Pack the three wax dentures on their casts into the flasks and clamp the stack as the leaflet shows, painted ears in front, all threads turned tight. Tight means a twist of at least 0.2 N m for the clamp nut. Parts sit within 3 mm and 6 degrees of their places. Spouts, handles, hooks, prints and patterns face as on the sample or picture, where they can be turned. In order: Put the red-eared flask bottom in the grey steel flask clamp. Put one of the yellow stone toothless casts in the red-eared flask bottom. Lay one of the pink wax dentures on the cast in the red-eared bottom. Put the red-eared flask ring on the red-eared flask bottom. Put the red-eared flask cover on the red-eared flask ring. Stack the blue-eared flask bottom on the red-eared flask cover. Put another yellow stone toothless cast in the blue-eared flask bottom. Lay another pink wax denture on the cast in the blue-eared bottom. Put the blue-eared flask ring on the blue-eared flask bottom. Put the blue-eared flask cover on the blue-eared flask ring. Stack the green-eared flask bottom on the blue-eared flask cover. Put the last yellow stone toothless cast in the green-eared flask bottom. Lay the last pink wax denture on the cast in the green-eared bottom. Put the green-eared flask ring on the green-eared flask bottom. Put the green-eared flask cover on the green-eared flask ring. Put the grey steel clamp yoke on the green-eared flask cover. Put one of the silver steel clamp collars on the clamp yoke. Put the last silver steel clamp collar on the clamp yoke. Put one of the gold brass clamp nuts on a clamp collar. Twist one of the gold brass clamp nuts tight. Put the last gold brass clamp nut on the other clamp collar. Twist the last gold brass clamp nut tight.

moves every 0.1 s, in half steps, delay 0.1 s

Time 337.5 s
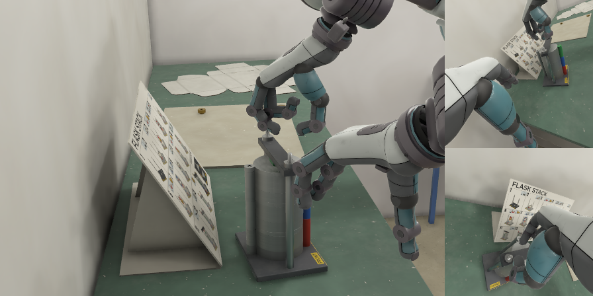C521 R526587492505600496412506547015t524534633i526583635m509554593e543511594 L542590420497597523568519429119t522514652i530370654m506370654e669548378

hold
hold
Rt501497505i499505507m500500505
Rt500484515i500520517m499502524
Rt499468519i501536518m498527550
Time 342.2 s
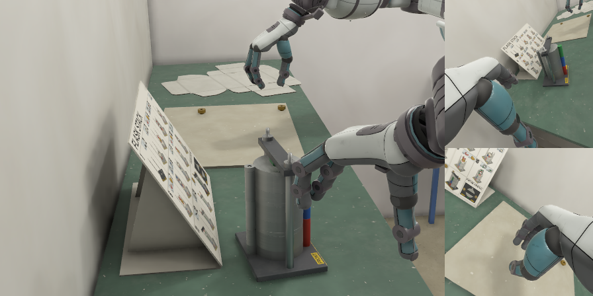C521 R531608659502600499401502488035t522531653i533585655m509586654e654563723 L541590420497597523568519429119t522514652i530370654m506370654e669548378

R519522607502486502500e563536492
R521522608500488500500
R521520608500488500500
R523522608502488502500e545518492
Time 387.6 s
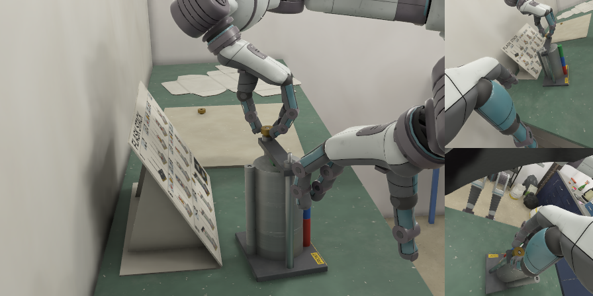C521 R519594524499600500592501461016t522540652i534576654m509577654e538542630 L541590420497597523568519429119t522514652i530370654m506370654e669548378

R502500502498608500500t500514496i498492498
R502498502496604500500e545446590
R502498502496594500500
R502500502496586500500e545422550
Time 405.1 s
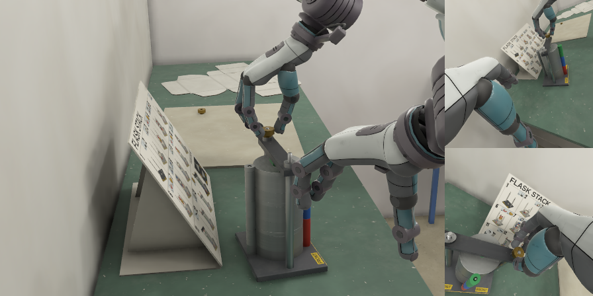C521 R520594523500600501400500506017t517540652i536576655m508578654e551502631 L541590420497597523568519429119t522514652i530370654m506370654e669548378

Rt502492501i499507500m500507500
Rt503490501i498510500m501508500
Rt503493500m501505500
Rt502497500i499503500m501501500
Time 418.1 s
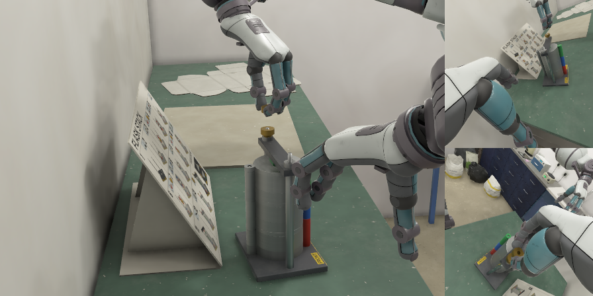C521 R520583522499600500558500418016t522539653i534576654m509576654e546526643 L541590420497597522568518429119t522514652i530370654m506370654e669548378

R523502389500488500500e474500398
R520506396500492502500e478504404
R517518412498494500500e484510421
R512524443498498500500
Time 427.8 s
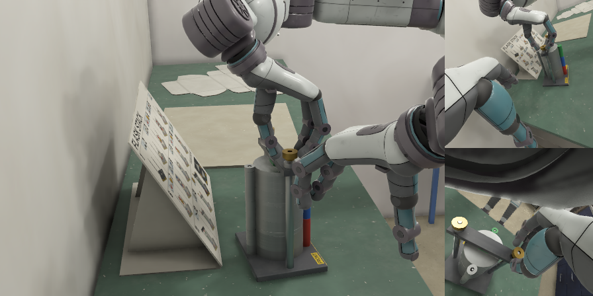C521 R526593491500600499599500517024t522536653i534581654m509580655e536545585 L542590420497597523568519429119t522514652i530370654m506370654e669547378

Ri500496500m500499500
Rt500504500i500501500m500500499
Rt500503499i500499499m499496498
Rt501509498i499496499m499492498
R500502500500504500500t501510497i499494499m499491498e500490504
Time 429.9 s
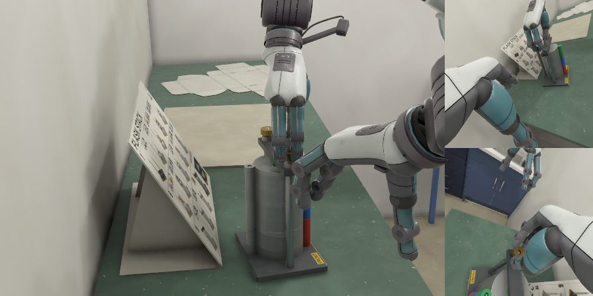C521 R526593491500600500472500404016t522541653i534577654m509577654e552497620 L541590420497597523568519429119t522514652i530370654m506370654e669547378

R500500502500552502500e549428447
R500500502500550502500e521472468
R500500502500554500500e494506484
R502500500502570500500e473534487
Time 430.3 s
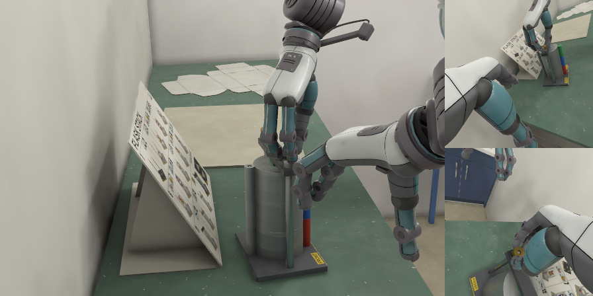C521 R527593491499600500438499422016t521541653i534577654m509577654e562481609 L542590420497597523568519429119t522514652i530370654m506370654e669547378

R502500498502586502500e474530460
R502500498502596502500
R500500496502600502500e492512414
R500500496502602502500e461564425
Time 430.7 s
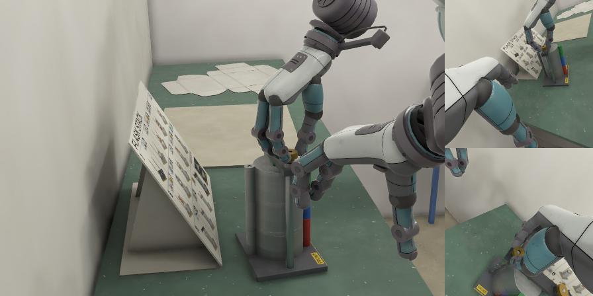C521 R527593490501600499405500469016t522541653i534577654m509577654e558485602 L541590420497597522568518429119t522514652i530370654m506370654e669547378

R500500496502602502500e439602434
R498500496502600500500e441616431
R498498496502600500500e443634433
R500498496504602500500e457626432
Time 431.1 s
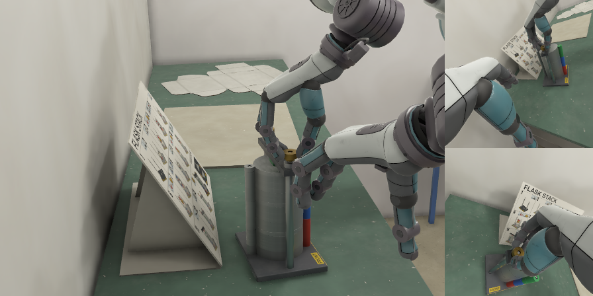C521 R527593490500600498409501541016t521540653i534576654m509577654e548503588 L541590420497597522568519429119t522514652i530370654m506370654e669547378

R498500498504606498500
R498500498502596500500e502534438
R498498498502574500500e511502451
R498498500502546500500
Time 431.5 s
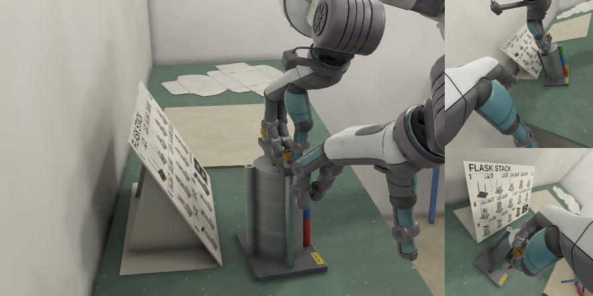C521 R527594490500600499461501592016t521541653i534576654m509577654e543521575 L541590420497597522568518429119t522514652i530370654m506370654e669547378

R500500500502522498500
Rt501513496i498494498m500493498
Rt501511497i499495498m500494498
R500498500
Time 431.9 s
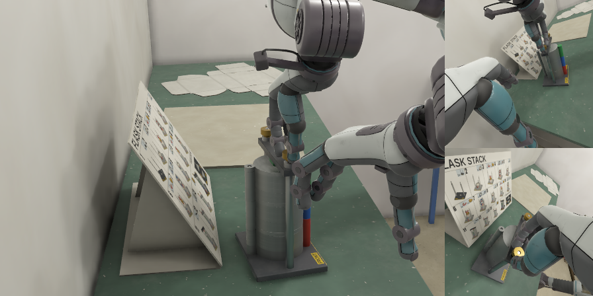C521 R526594490501600500481500598016t521540653i534576654m509577655e544521571 L541590420497597522568519429119t522514652i530370654m506370654e669547378

R500500500500498500500t500505499i499497500m500497499
Rt500501500i499500500m500499500
R500500500500498500500t500499500m500501500
Ri500501500
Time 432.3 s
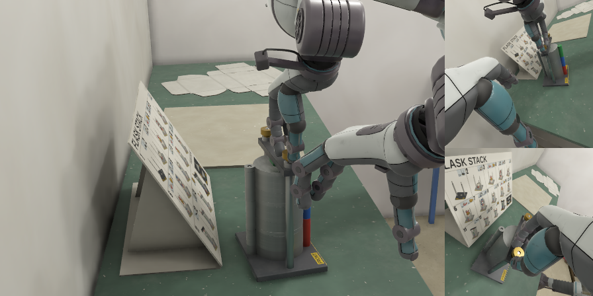C521 R526593490501600500480500598018t521539653i534577654m509578655e544521572 L541590420497597522568519429119t522514652i530370654m506370654e669547378

R500500500500488500500m500501500e502490504
R502500500500470500500t500499500i500501500m500501500
R502498500500442500500t500495500i500505500m500505500
R502498500498416500500t500493500i500507500m500507499
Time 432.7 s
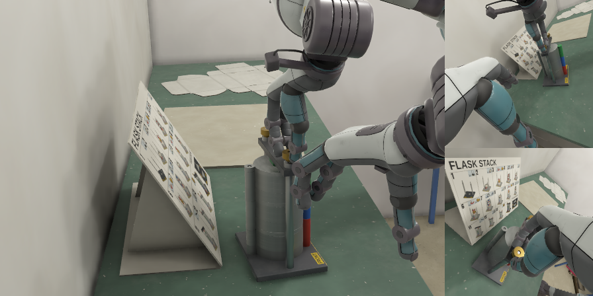C521 R527594490501600500465500594021t521538653i534579655m509580655e544520573 L541590420497597523568519429119t522514652i530370654m506370654e669547378

R502500502498400500500t500495500m500506499
R502500504500394500500i500502500m500502500
R502500504500394500500i500499500m500499500
R502500504498394500500i500499500
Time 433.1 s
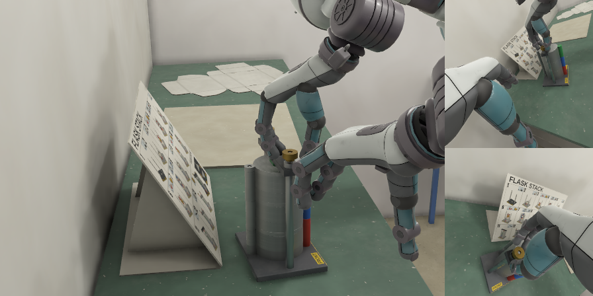C521 R527593490501600501412500547033t521532653i534585655m509586654e542516585 L541590420497597523568519429119t522514652i530370654m506370654e669547378

R500500504498392500500
R501500506498392500500
R501500506496396498500
R498500504496402498500e496548607
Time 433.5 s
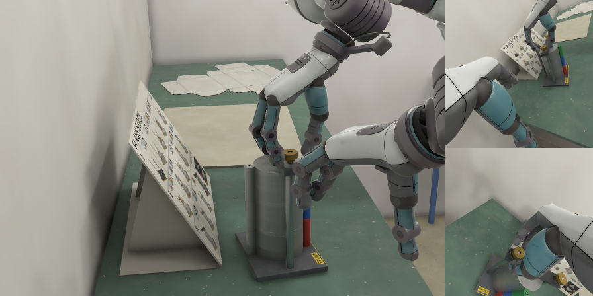C521 R527593490499600502404500471032t521532653i534584655m509585654e540520608 L541590420497597523568519429119t522514652i530370654m506370654e669547378

R496500504498410498500e504526586
R498500502498420498500e514490561
R498500500498428496500e516474543
R498500500498430496500e507498533
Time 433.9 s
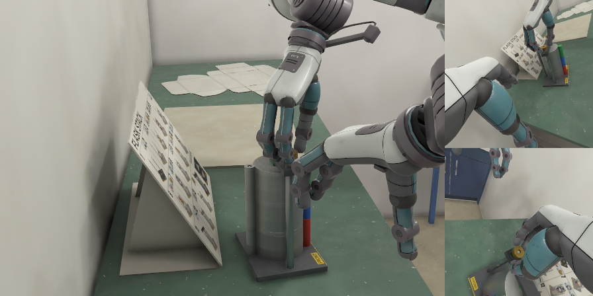C521 R527594491498600502440500420032t521532653i534584655m509585654e541524625 L541590420497597523568519429119t522514652i530370654m506370654e669547378

R496498500498432498500
R494502503498434498500
R494504503498434496500
R496500500500432496500e481578492
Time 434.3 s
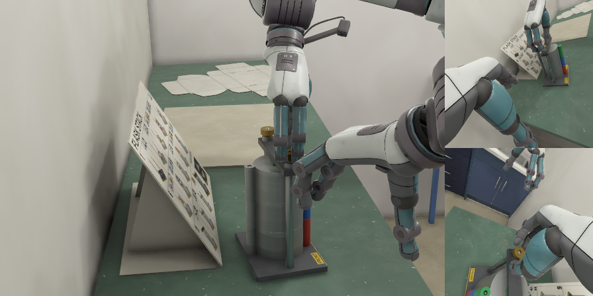C521 R526593492497600501486500401032t521532653i534584655m509585654e541528630 L542590420497597522568519429119t522514652i530370654m506370654e669547378

R498500498500428498500
R500500496502424498500e479572454
R498500496502416498500
R498500496502408498500e484550417
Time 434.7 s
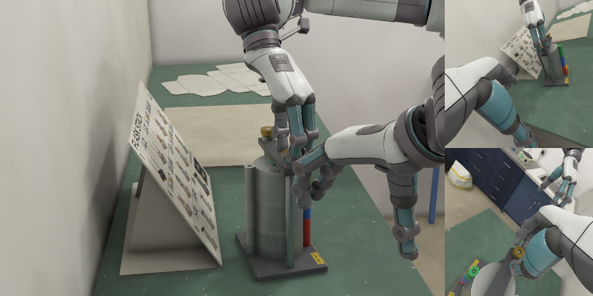C521 R526594492497600500539501408032t521532653i534584655m509585654e537544625 L542590420497597522568519429119t522514652i530370654m506370654e669547378

R498500496502400498500
R498500496504396498500e493520384
R500504496504394498500
R499498494504394500500e504494377
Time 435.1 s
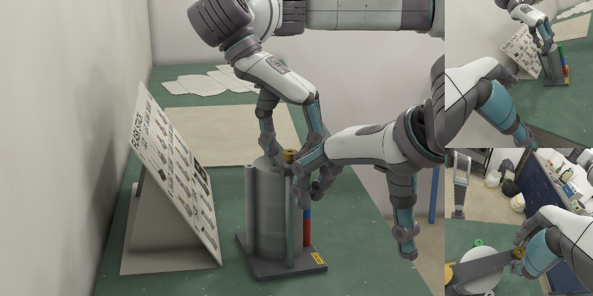C521 R525594491498600498590501457032t521532653i534584655m509585654e534553606 L541590420497597522568518429119t522514652i530370654m506370654e669547378

R502500496504410500500e508468399
R502498496504432500500e511448425
R502498500504460500500e510454457
hold
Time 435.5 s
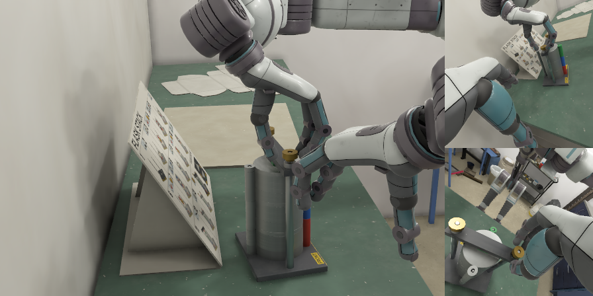C521 R525594490500600498599500515032t521532653i534584655m509585654e535549587 L541590420497597522568519429119t522514652i530370654m506370654e669547378

hold
hold
Ri500499500m500499500e502490502
R500500500500502502500t500504500i500495500m500496500
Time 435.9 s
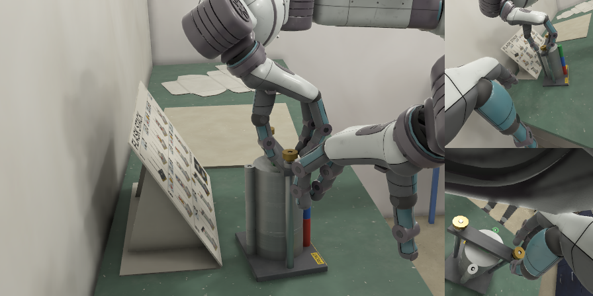C521 R525594491500600499598500518032t521532653i534584655m509585654e536546585 L541590420497597522568519429119t522514652i530370654m506370654e669547378

R500498500m500495500e500486500
R500500500500502500500t500504500i500495500m500495500e500492500
Rt500504500i500495500m500495500
Rt500504500i500497500m499500500
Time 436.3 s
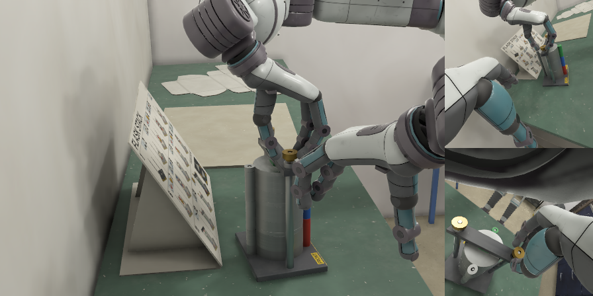C521 R526594491499600499599501517023t521536653i534579655m509580655e536544585 L542590420497597522568519429119t522514652i530370654m506370654e669547378

Rt500504500i500500499m500501500
Rt500504500
Rt500502499i499496499m500497499
R500500500500502500500t501507498i499492499m500494498
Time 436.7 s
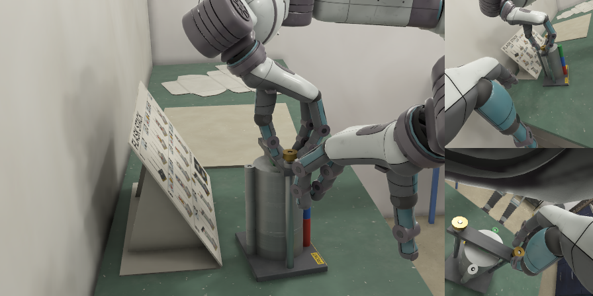C521 R525594491499600499599501516019t521540653i534579654m509580655e536544585 L541590420497597522568519429119t522514652i530370654m506370654e669547378

R500500500500520500500t501510497i499491498m500492497
R500500500500544500500t501511497
R500500502500572500500t501513496i498492498e493498573
R500500504498594500500t502515496i498492498m499493498e494490601
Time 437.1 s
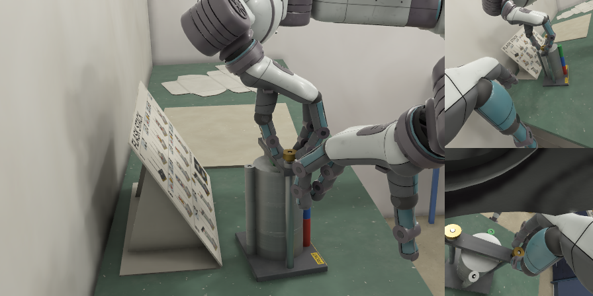C521 R526594491499600500600501495016t521540653i534576654m509578654e535544589 L542590420497597523568519429119t522514652i530370654m506370654e669547378

R500500504498606500500t502515495i498491497m499493497e499482617
R500500504496608498500e508470622
R500500502496606500500
R500500502496604500500e524436598
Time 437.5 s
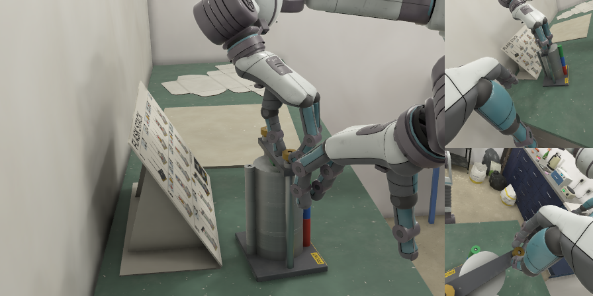C521 R526594491499600501569502428015t521541652i534576654m508578654e535540610 L541590420497597523568519429119t522514652i530370654m506370654e669547378

R502500502496594500500
R502498502496582500500e535404549
R500498502496574500500e542384520
R500498502498566500500
